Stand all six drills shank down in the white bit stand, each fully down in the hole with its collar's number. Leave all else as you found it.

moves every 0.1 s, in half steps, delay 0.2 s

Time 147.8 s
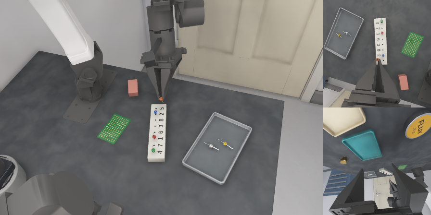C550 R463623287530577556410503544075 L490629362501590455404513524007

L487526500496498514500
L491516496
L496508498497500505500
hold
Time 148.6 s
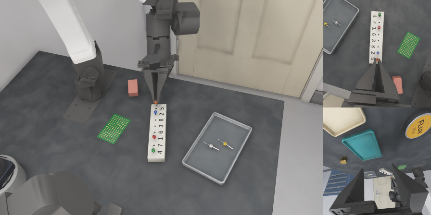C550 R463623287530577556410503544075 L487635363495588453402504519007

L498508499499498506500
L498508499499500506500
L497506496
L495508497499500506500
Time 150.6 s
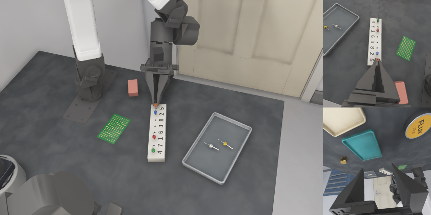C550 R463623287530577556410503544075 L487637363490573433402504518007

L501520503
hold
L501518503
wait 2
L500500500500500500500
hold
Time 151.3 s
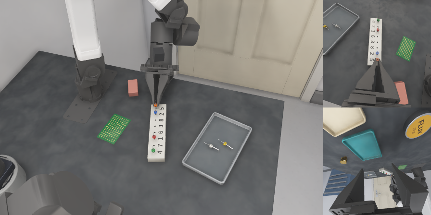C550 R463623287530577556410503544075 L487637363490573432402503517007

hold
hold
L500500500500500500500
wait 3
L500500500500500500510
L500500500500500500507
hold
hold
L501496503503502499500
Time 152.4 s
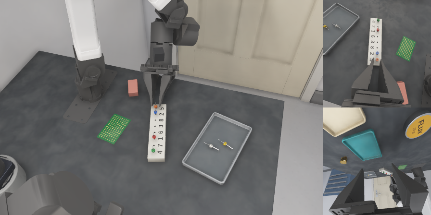C550 R463623287530577556410503544075 L487637363490573432402503517014

L503486512505504498500
L506472520507504494500
L513460515509512486500
L520456505510522478500
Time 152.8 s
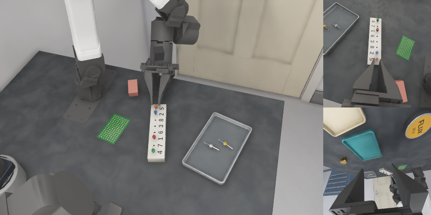C550 R463623287530577556410503544075 L488635364490574434402503519014

L528464493513532468500
L531474481516540461504
L530482474518546457500
L533488471519548454500
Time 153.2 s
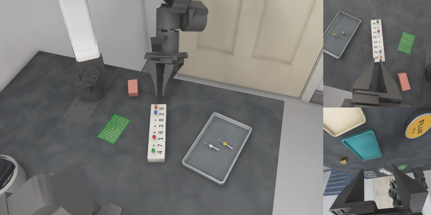C550 R463623287530577556410503544075 L492629364492580441408516535018

L534492470519546454500
L535494468519546454500
L535498468519546454500
L535500468518548451500
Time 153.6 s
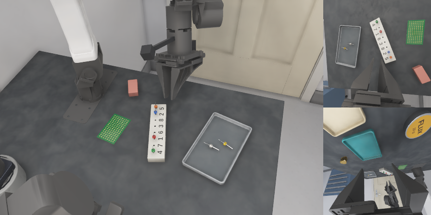C550 R463623287530577556410503544075 L497628359499588453428532561018

L533502467518548451500
L533502467518548451500
L533502467519548454500
L535504468519548454500
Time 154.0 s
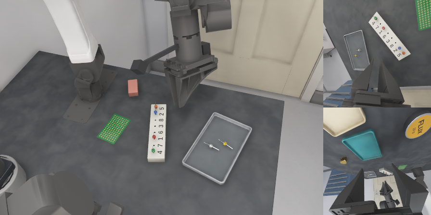C550 R463623287530577556410503544075 L503629354512592462458540582018

L533506467519546454500
L533506467518546451500
L529510467518546451500
L527512471519548454500
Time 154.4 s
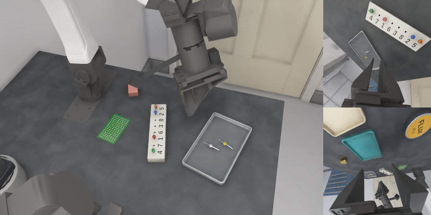C550 R463623287530577556410503544075 L509630349527591468494535593018

L525516470519548454500
L526516472519548454500
L523518473518544456500
L523518475517540459500
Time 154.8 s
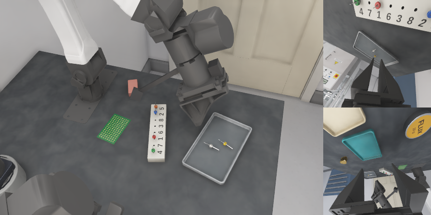C550 R463623287530577556410503544075 L513633344542585468528521594018

L520520476514536465500
L519522478512530470500
L517526482509522480500
L513532486506512487500
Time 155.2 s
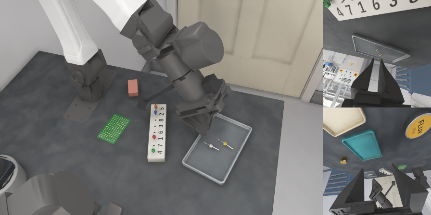C550 R463623287530577556410503544075 L517636340552578466551504586018

L508526493504506495500
hold
hold
hold
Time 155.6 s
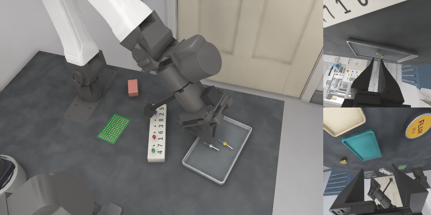C550 R463623287530577556410503544075 L519639338554576465555499583018

L504516495501502498500
L508528493501504498500
L508532493
L503528495
hold
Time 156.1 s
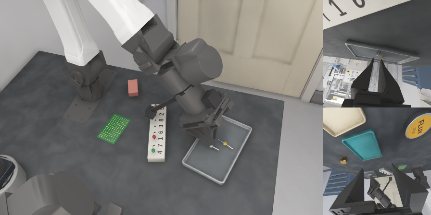C550 R463623287530577556410503544075 L520642337554576464556499583018

hold
hold
L498506499502502501482
hold
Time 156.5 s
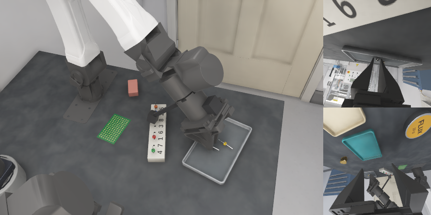C550 R463623287530577556410503544075 L520644337554576464556498583018

hold
hold
L498500499
L493480501500498504500
L485458504499492511500
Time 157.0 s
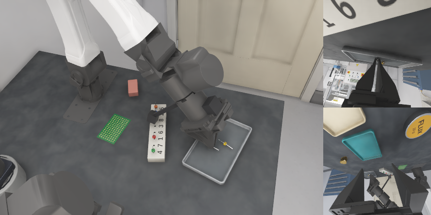C550 R463623287530577556410503544075 L520644337554576464557498582007

L480446504497480521500
L479446503493468530500
L474456503492460540500
L470462508492454545500
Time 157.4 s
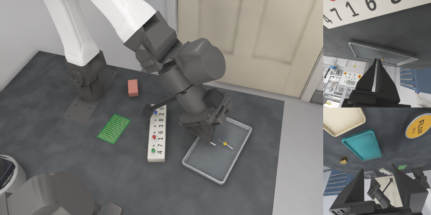C550 R463623287530577556410503544075 L517637338547582469545507589007

L468468512491452547500
L465474513491450547500
L463478514492452549500
L461478513492452549500
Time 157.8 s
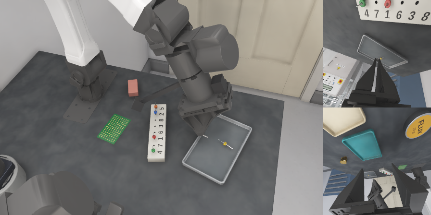C550 R463623287530577556410503544075 L512632339533591475519520596007

L461480513491452549500
L459482512491452547500
L459486512491452547500
L459490512492452549500
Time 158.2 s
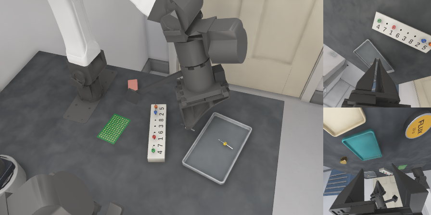C550 R463623287530577556410503544075 L504629342513596476485526595007

L457492513492450549500
L457494513491450549500
L459498512491454547500
L459506512492456545500
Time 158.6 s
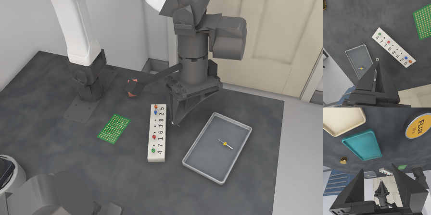C550 R463623287530577556410503544075 L497627344493596472452522585007

L460512510494462541500
L463516509495466535500
L470526508495476524500
L475532506497486516500
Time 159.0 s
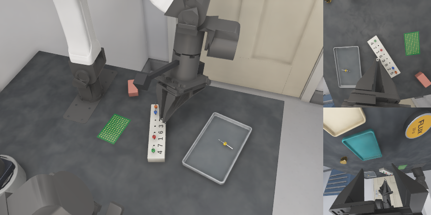C550 R463623287530577556410503544075 L491629345479591464429511570007

L479534501500494513500
L485528500501498512500
hold
L496508498500500504500
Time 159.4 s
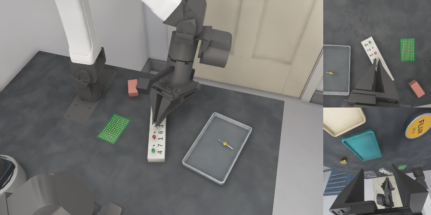C550 R463623287530577556410503544075 L487634346473588462425505566007

hold
hold
L497504496500498504500
L497508496501498507500
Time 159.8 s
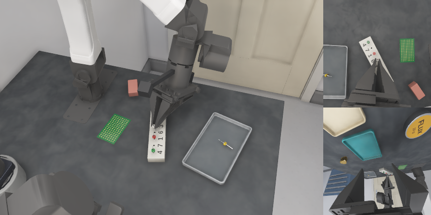C550 R463623287530577556410503544075 L486635346471588462425504566007

L497510496501498507500
L496508498502498505500
L495506497500500504500
L495508497502502505500
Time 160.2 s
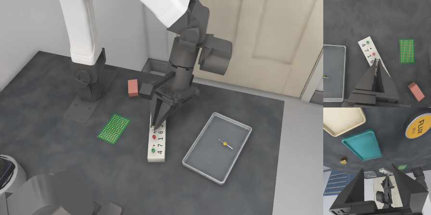C550 R463623287530577556410503544075 L486636346469587463424501565007

L495508497
hold
hold
hold
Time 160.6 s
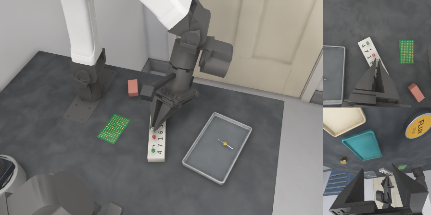C550 R463623287530577556410503544075 L486636345468587463424500565007

L499506502491502509500
L501506503481502518500
L500510504475502521500
L500512504475502519500
L500518504485502513500
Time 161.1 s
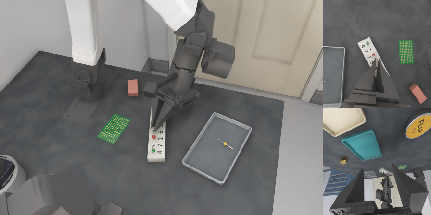C550 R463623287530577556410503544075 L486636345462581455425501566007

L500520504
L500518504
L498516504
L499512502502502501500
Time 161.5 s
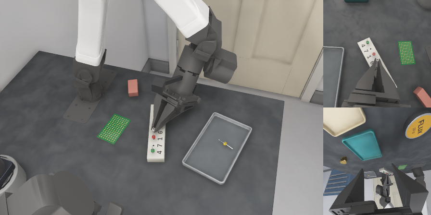C550 R463623287530577556410503544075 L486638346458575450425502566007

hold
L500512504
hold
L499512502502502501510
L499512502502502501507
L500512504
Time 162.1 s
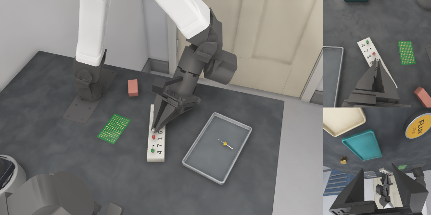C550 R463623287530577556410503544075 L486638346457575450425501566007

hold
L499508506
L506490511
L514470518502504496500
L525454518502510486500
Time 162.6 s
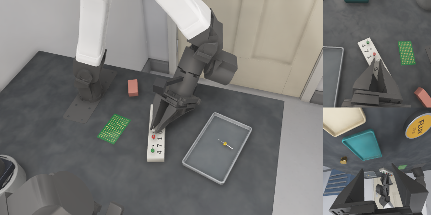C550 R463623287530577556410503544075 L486638346457574449425501566014

L533450513502520472500
L541458506503532460500
L547470500503540451504
L548480492503544446500
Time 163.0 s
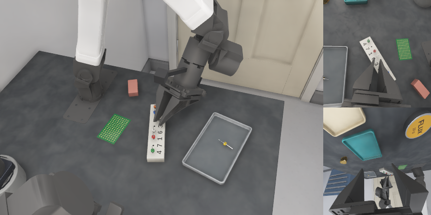C550 R463623287530577556410503544075 L491630348462580455432509573014

L549486490502546444500
L552492489502546444500
L552496487503546442500
L552498487503546442500
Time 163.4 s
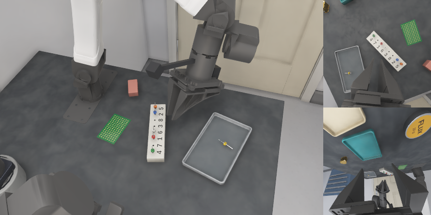C550 R463623287530577556410503544075 L498628348476590464455523587018

L552500487503546442500
L551502486503546442500
L549504485503546442500
L546508486503546442500
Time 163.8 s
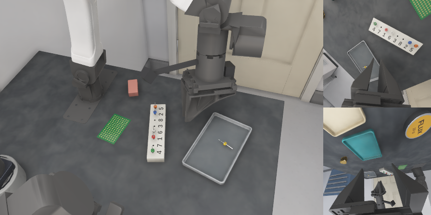C550 R463623287530577556410503544075 L507629346498595470489530595018

L546512486502546444500
L544516485502546444500
L543518485504546444500
L540518485504544444500
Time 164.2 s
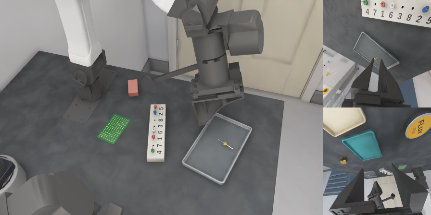C550 R463623287530577556410503544075 L516630344522592469525525594018

L537520486503542446500
L533522487502538453500
L529524489503532461500
L525528489502522472500
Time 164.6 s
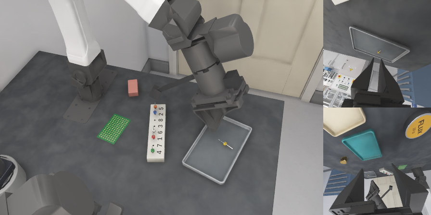C550 R463623287530577556410503544075 L523634341542583463554510584018

L520528490501514483500
L512524493
L504516495
hold
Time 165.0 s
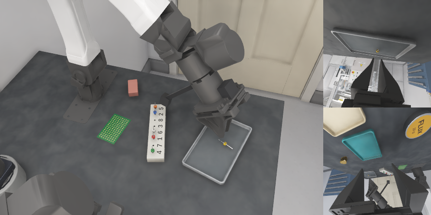C550 R463623287530577556410503544075 L527638340550576458564500576018

hold
L498520495499500502500
L501532489
L501536489498498504500
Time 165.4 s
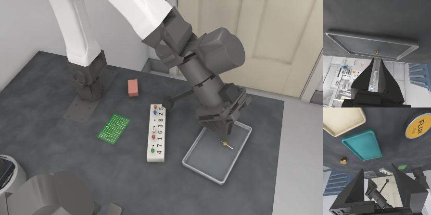C550 R463623287530577556410503544075 L528639339550576458565499576018

L501530494
hold
hold
hold
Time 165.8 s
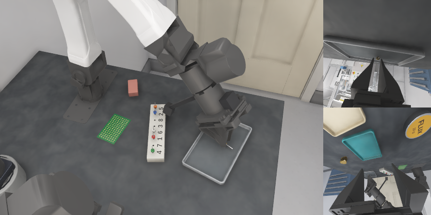C550 R463623287530577556410503544075 L528644338549576458564501577018

L498506499500500500500
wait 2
L498502499500500500496
L498500499500500500482
hold
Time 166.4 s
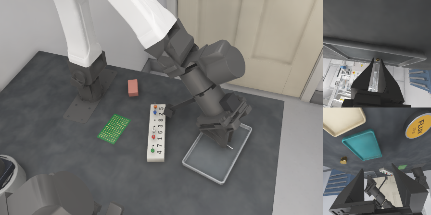C550 R463623287530577556410503544075 L528644338550576458564501577014

hold
hold
L497496501499500502500
L490476502499496506500
L481454502499490511500
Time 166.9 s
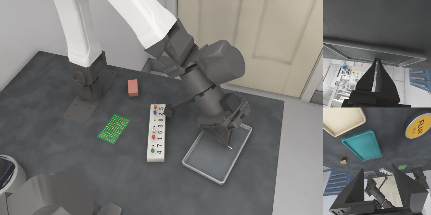C550 R463623287530577556410503544075 L528644338550576458564501577007

L477442507497476521500
L472444509496466531500
L464456510496458542500
L457464511494454546500
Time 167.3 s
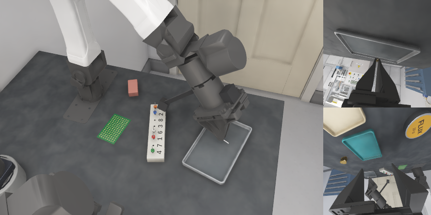C550 R463623287530577556410503544075 L524636339544582463552511585007

L456468515496450547500
L454472518495448548500
L454476518495448548500
L451480519495450548500
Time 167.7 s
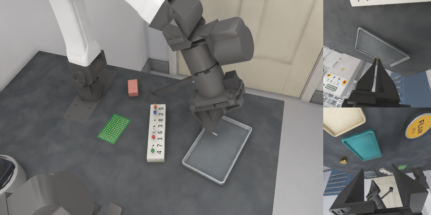C550 R463623287530577556410503544075 L515631342528591470520524595007

L450484518495450548500
L450484518494450550500
L449486516494448550500
L449490516494448550500
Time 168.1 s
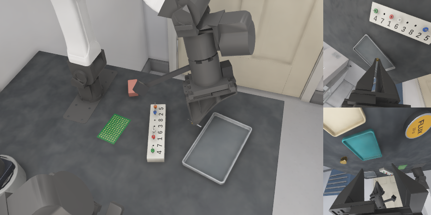C550 R463623287530577556410503544075 L508629344512595473489529595007

L447492515495450548500
L446496517495450548500
L446504517495452548500
L448508518494454546500
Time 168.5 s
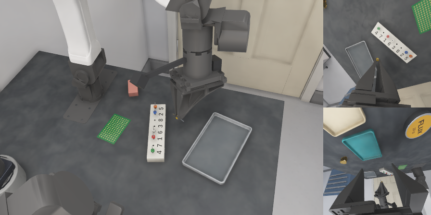C550 R463623287530577556410503544075 L499627347493595470454524585007

L453510516495458540500
L458514514496464533500
L464522510497476525500
L472528507499486517500
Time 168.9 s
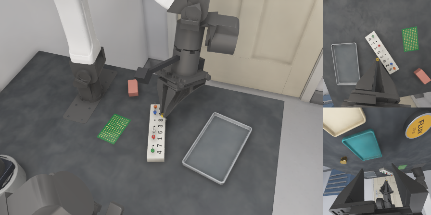C550 R463623287530577556410503544075 L491629349479590463430512570007

L479528503499494513500
L485526500501498512500
L490518498
hold
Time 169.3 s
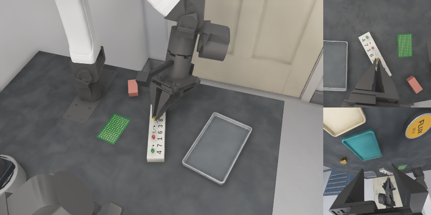C550 R463623287530577556410503544075 L486633350473588461425506566007

hold
hold
L496506500500502504500
L494510499
L494510499499504506500
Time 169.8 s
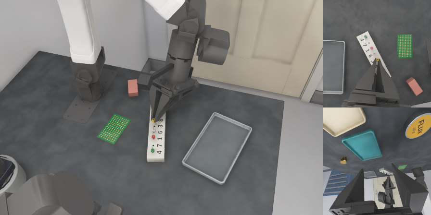C550 R463623287530577556410503544075 L486634350472588462425505566007

L494510499499502506500
L494510499499502506500
L494508499502502505500
L494508499
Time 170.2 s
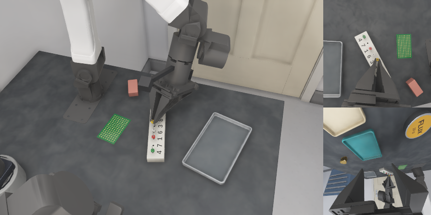C550 R463623287530577556410503544075 L485636350469587461425503566007

hold
hold
L497508501492502512500
L498508504485500522500
L500510504480500528500
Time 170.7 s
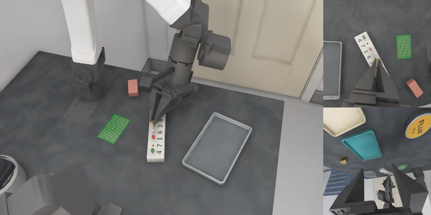C550 R463623287530577556410503544075 L485636350467586461425502567007

L500514504481500526500
L500518504487500518500
L500522504495502511500
L500520504
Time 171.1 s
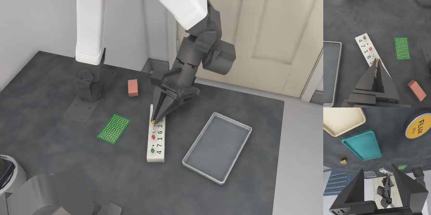C550 R463623287530577556410503544075 L486636350456575450424500565007

L500514504
hold
hold
L500500500500500500500
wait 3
L500500500500500500510
L500500500500500500507
hold
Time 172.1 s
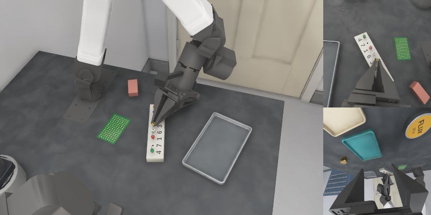C550 R463623287530577556410503544075 L486638350455573449425499566007

hold
L503496504
L510480511503502499500
L511468514
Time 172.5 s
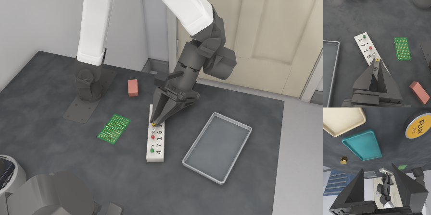C550 R463623287530577556410503544075 L486638350455573449424499566014

L506468505502504496500
L495462491499508493540
L491440482499516484540
L489414473498524477540
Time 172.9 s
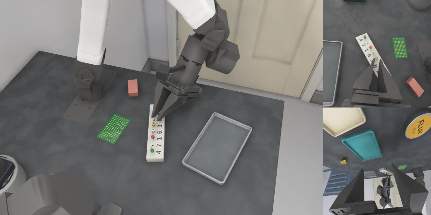C550 R463623287530577556410503544075 L487633351454574451426499567020

L486400458498530471533
L481402447496532470500
L474414433496534470500
L468432426497532472500
